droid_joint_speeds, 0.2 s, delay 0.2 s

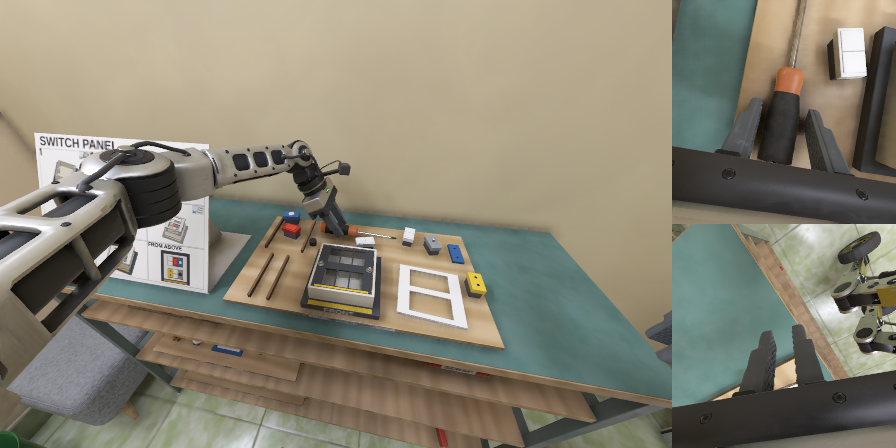R joints 85 87 -68 128 -79 104 -27, 304 -343 941, 0 0 -100, -94 35 0, 18. L joints 90 20 -103 51 -53 67 110, 588 81 836, -2 -50 -87, -100 3 0, 42. Torso joints 319. Base. Camera 125 14 1205, 78 13 -61, 17 -99 0

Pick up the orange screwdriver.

[0.00, 0.00, 0.00, -0.01, 0.00, 0.00, 0.00, 0.84, -0.02, -0.01, 0.00, -0.03, 0.00, 0.00, -0.01, 0.62, 0.000, 0.000, 0.000, 0.00]
